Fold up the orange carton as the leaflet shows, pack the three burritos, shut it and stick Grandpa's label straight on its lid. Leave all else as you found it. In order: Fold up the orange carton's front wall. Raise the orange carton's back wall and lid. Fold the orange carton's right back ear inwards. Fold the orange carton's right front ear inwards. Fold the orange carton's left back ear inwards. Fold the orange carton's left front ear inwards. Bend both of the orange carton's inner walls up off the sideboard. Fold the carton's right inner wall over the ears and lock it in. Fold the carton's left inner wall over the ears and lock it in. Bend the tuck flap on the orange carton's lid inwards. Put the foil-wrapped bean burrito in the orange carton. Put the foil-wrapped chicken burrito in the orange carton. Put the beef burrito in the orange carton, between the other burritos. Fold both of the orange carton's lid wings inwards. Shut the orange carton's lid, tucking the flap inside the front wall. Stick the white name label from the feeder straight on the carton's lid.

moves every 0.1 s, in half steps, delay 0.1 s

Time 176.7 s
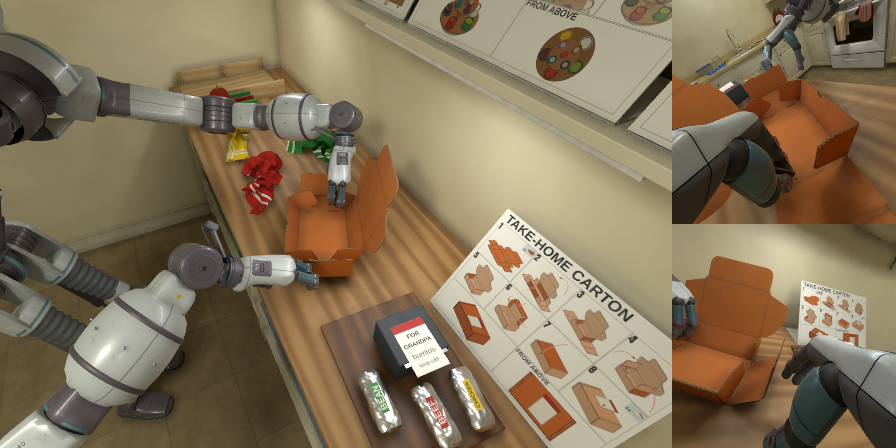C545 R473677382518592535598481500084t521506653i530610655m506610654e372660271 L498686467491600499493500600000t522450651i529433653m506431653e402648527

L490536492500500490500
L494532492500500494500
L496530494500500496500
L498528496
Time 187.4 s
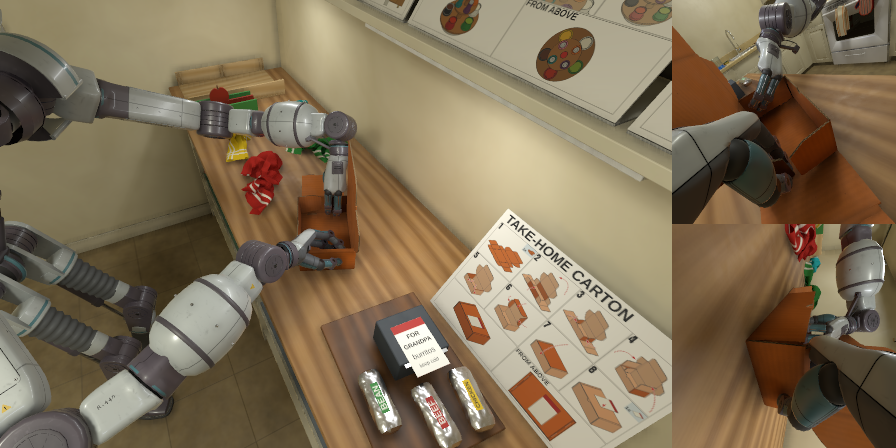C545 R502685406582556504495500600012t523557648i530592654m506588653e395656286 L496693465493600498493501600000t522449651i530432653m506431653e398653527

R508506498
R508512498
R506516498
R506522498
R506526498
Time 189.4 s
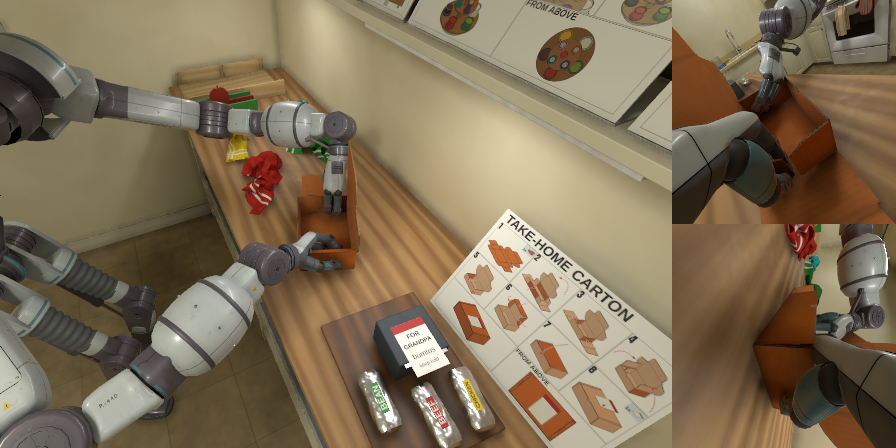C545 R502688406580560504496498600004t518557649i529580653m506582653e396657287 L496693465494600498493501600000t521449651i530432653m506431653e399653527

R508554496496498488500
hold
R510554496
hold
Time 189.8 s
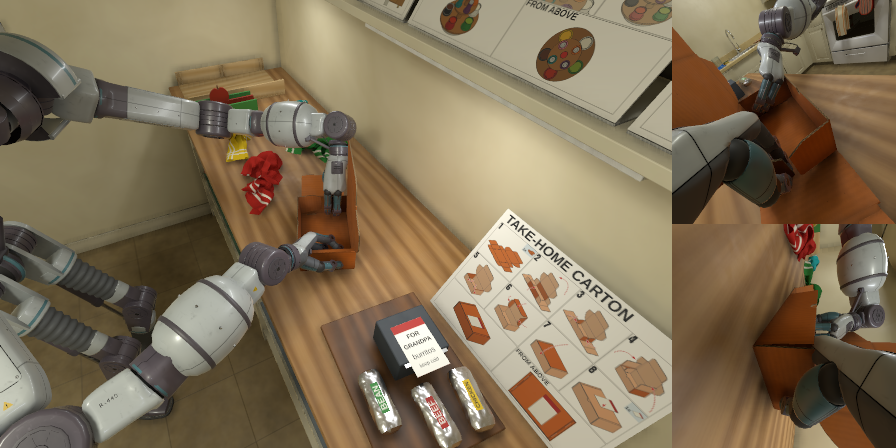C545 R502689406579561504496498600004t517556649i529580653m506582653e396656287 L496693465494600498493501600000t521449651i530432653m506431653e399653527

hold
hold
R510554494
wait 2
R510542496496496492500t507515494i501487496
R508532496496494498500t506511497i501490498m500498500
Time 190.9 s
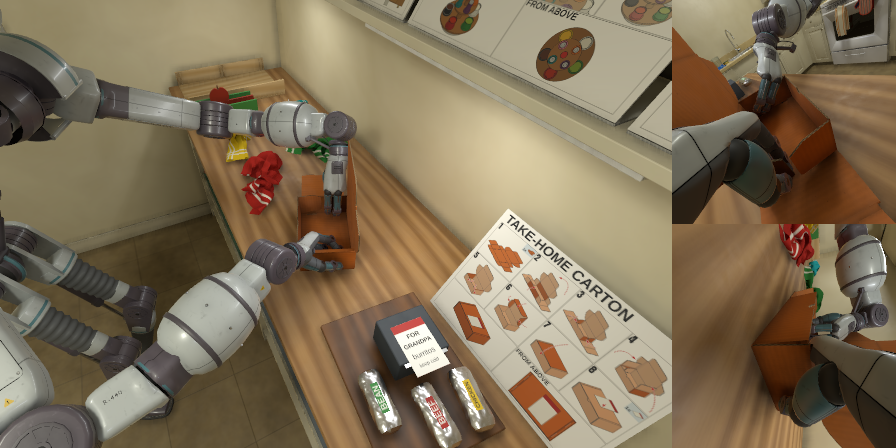C545 R502689406574567506493499600005t519556650i530581654m506582653e399652286 L496693465493600498493501600000t522449651i530432653m506431653e398653527

R516516498498498504500t502501499
R518518498498500506500t501501500m499500500
R520518498498500506500
R520518498t499501500i500495499
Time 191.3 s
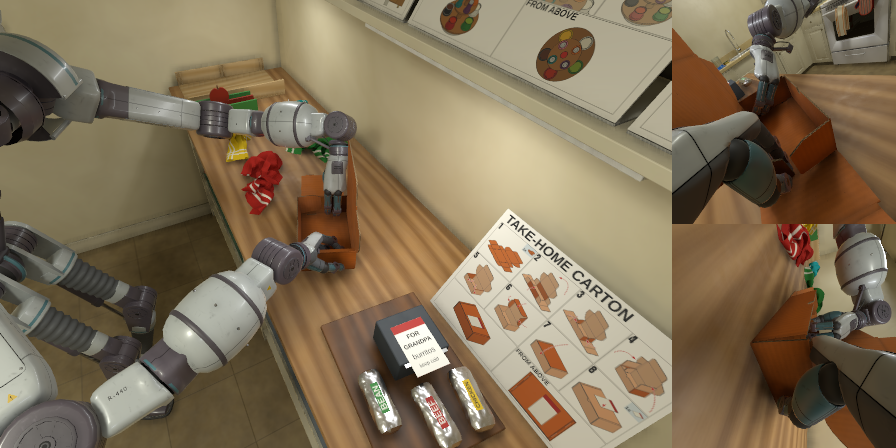C545 R504690406571570506492500600006t521555650i530581654m506583653e401650287 L496693465493600498493501600000t522449651i530432653m506431653e398653527

R514518498500500496500t499501500i500496499
R506516498500500488500
R504516496500502482500m500501501
R502514496500500482500
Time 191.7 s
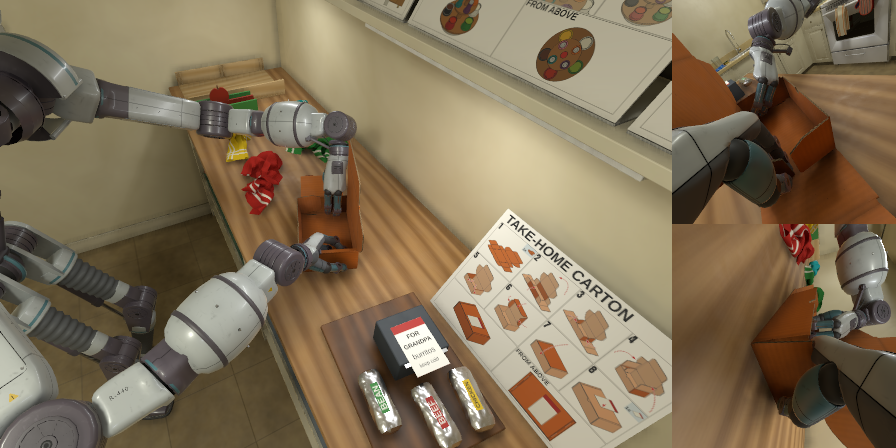C545 R505690406574567507492499600007t520554651i530581654m505583653e401650288 L496693465493600498493501600000t522449651i530432653m506431653e398653527

R502516496500500484500t499502499
hold
Rm501499499
Rt503502500
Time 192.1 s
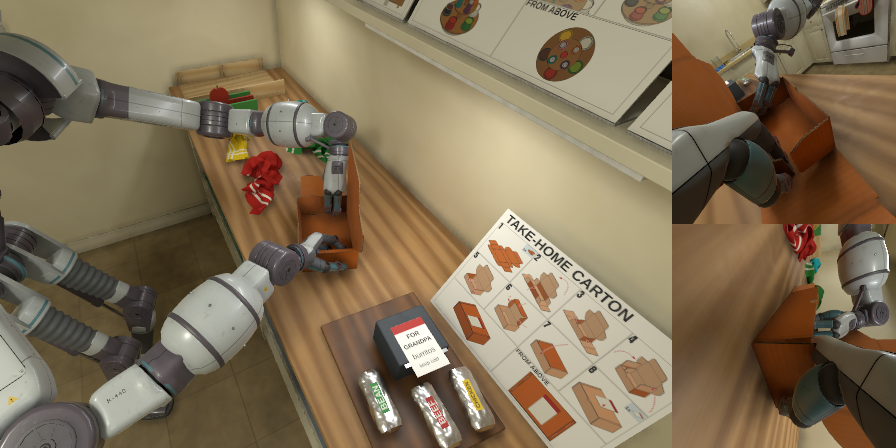C545 R505689406577564505493499600007t519555651i530581654m506583654e399652288 L496693465493600498493501600000t522449651i530432653m506431653e398653527

Rt503504499i500494499
R504524496t504513495i500488497m500496499
R504530496t503519491i499484495m500494498
R504536496
R504542496m500495498
R504546496t504518492
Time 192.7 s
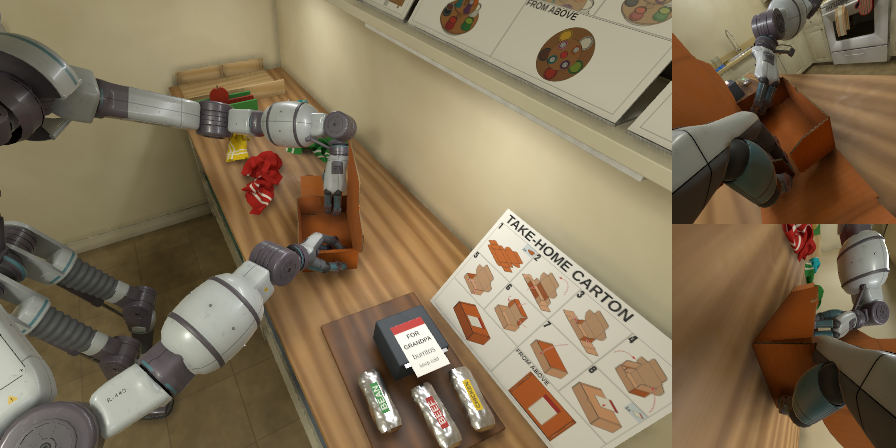C545 R505690406576564506494499600004t520556650i529580654m506582653e399652288 L496693465493600498493501600000t522449651i530432653m506431653e399653527

R504550496
R504552496498496488500m500495499
hold
R504554494
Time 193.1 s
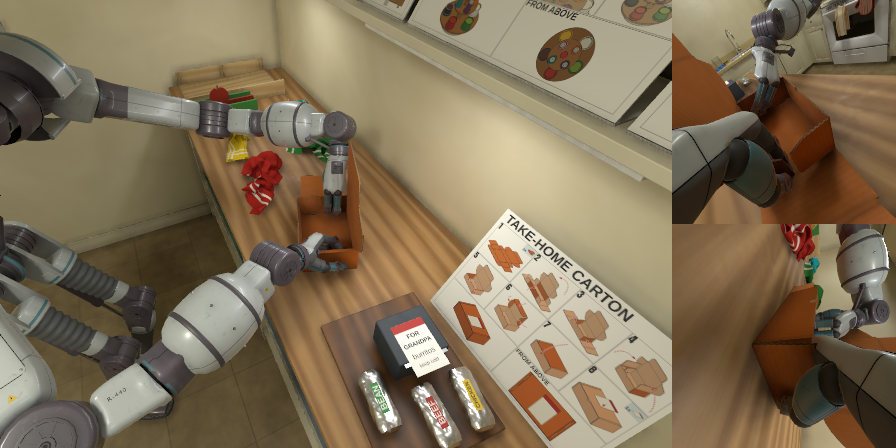C545 R505690406575566506494499600004t518556650i529579653m506581653e400652288 L496693465494600498493501600000t521449651i530432653m506431653e399653527

hold
hold
R506554496
hold
hold
hold
R506556496
hold
hold
hold
R506558494
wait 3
R506556496
hold
hold
R506558496498496482500
R506558496498496478500
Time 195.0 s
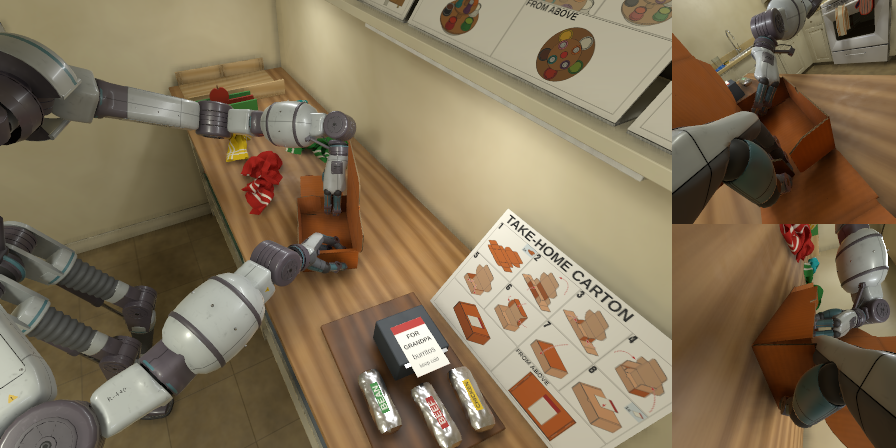C545 R505690406575566506494498600004t517556650i528579653m506581653e400652288 L496693465494600498493501600000t521449651i530432653m506431653e398653527

R504556494498496476500
R504558494498496474500
R504556496498496472500
R504556496498494470500
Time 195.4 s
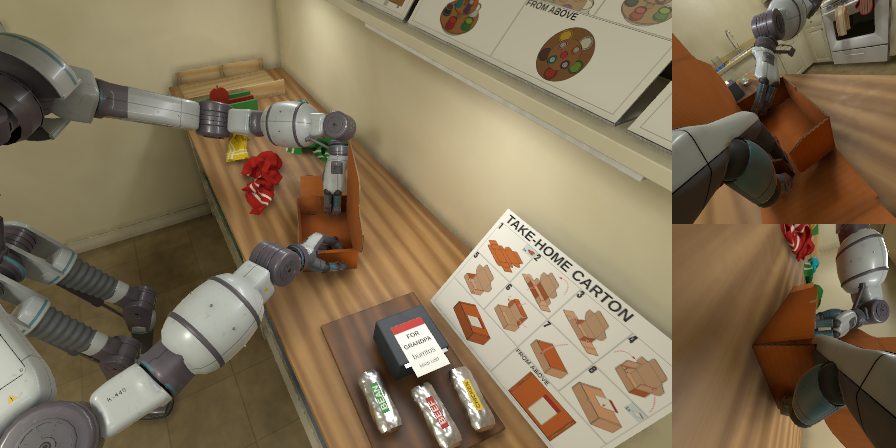C545 R505690406575565506494498600004t518556650i529579653m506581653e400653288 L496693465494600498493501600000t521449651i530432653m506431653e398653527

R504556494500494468500
R504556494500496466500
R504556494500496466500
R504556494500494466500
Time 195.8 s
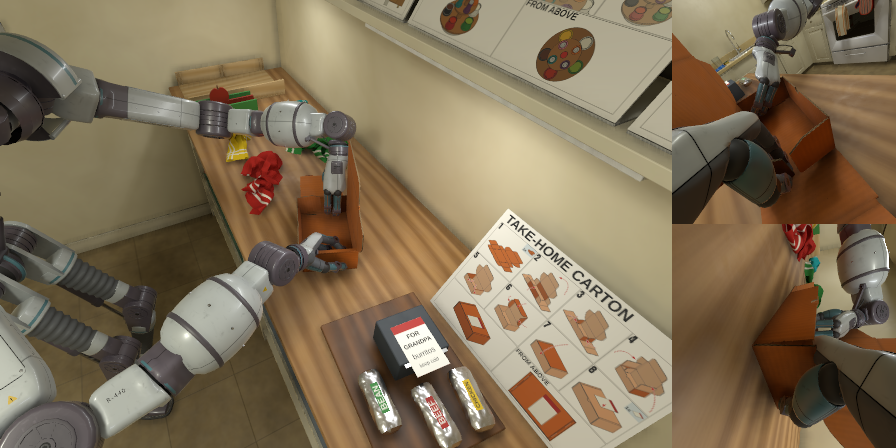C545 R505690407577564505494499600004t518555650i529579653m506581653e399653288 L496693465494600498493501600000t521449651i530432653m506431653e398653527

R504554494
hold
hold
hold
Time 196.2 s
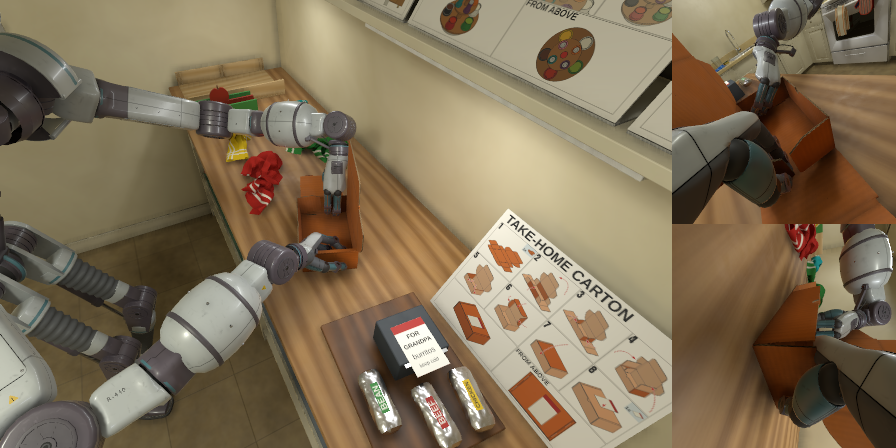C545 R504690407577563504495500600004t519555650i529579653m506581653e399653288 L496693465494600498493501600000t521449651i530432653m506431653e398653527

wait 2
L502524502t502489496i500508497m500504499
L502518502t500501500i500501500m500501500
L502514500i500499500m500499500
L502508500
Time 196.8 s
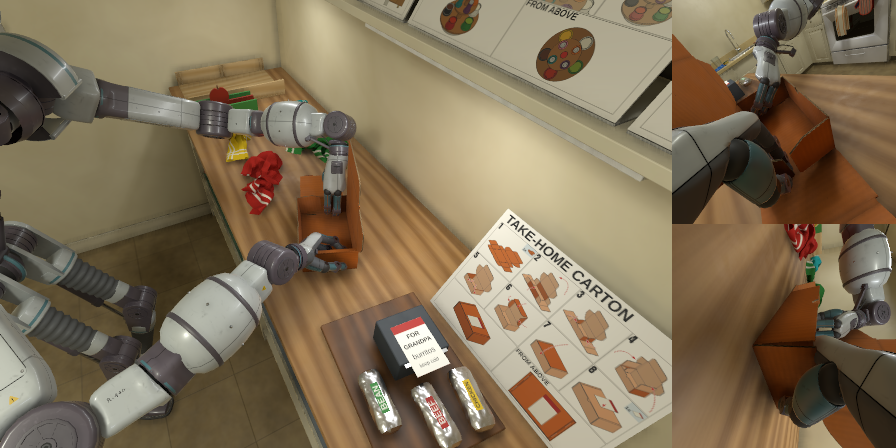C545 R504690407577563504495500600004t519555650i529579653m506581653e399654288 L496693465493600498493501600000t521450651i530432654m506430653e398653527

L502504498t501500500i500499500m500499500
R504556494 L504496496502500502500
L498478498502498488500t500503500i500496500m500497500e484492528
L490458500502496474500t500509501i500491500m500492500
